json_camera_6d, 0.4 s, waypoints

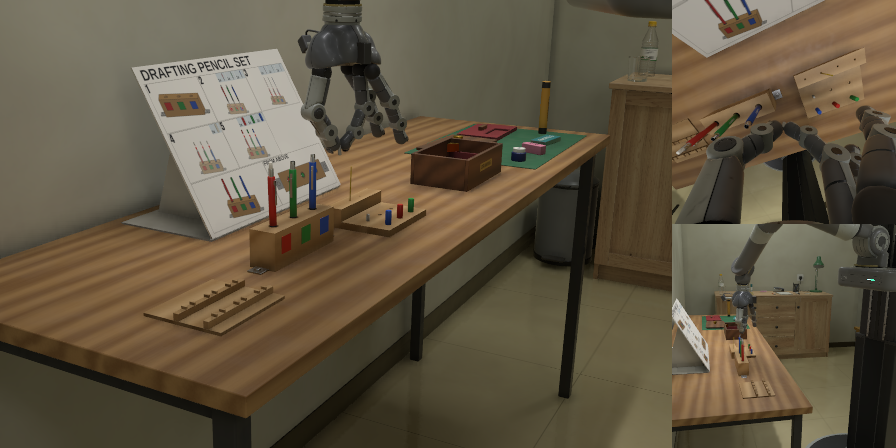R 6 -137 1330, -2 95 30, 81 -16 57, 1, tips 0 -14 176, 30 101 173, 0 10 178, -30 101 173. Base. Camera 417, 1 -96 -29
{"arm": {"position": [0.006, -0.137, 1.330], "rotation": [-0.589, -0.250, 0.768, 0.808, -0.161, 0.567], "gripper": 0.001, "thumb": [0.000, -0.014, 0.176], "index": [0.030, 0.101, 0.173], "middle": [0.000, 0.010, 0.178], "ring": [-0.030, 0.101, 0.173]}, "base": [0.000, 0.000, 0.000]}

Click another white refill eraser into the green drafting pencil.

{"arm": {"position": [-0.052, -0.139, 1.249], "rotation": [-0.591, -0.238, 0.771, 0.807, -0.160, 0.569], "gripper": 0.001, "thumb": [0.000, -0.009, 0.174], "index": [0.030, 0.101, 0.173], "middle": [0.000, 0.004, 0.175], "ring": [-0.030, 0.100, 0.174]}, "base": [0.000, 0.000, 0.000]}
